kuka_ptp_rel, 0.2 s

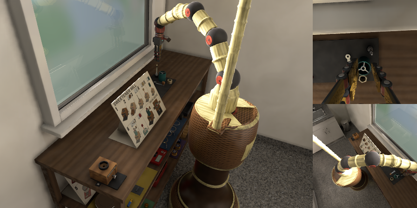R joints 22 38 18 64 1 61 -35, 711 -272 1014, 0 1 -100, 22 -97 -1, 31. Torso joints 265. Base. Camera -338 1153 1823, 48 -66 -58, -79 -61 4

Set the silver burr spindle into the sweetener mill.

PTP_REL {A1 0.46, A2 3.41, A3 -0.96, A4 -3.25, A5 -0.01, A6 0.79, A7 -0.45}
